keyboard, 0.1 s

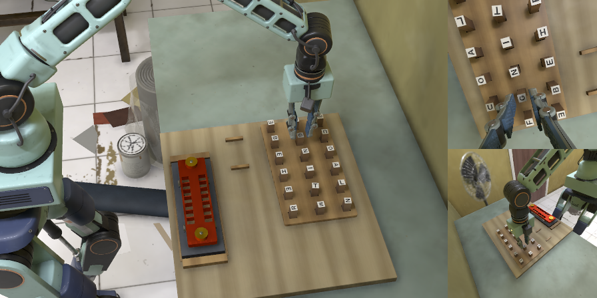R 174 1078 922, 0 100 0, -99 0 -15, 26. Base. Camera 1162, 0 78 62, 100 0 0

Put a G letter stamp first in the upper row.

> f6
